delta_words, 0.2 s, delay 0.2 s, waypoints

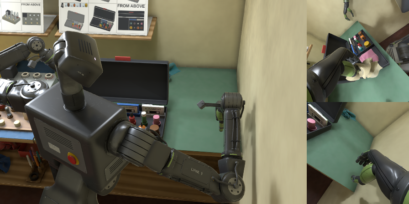R 227 1014 1098, 1 100 0, 4 0 100, 47, tips 14 16 125, 21 78 126, 4 78 126, -13 79 122, -28 81 110. L -397 938 1264, 0 100 -1, -99 0 14, 0, tips 15 -44 123, 21 -57 126, 3 -55 124, -13 -51 122, -28 -53 110. Base. Camera 1953, -2 63 77, 100 4 0

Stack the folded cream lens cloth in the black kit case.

R tipaway 0t500500500i500500500m500500500r500499500l500500500 L right 27 down 10 near 4 tipaway 0 open 1t502485494i499511496m500504498r500500500l500500500 B500499500
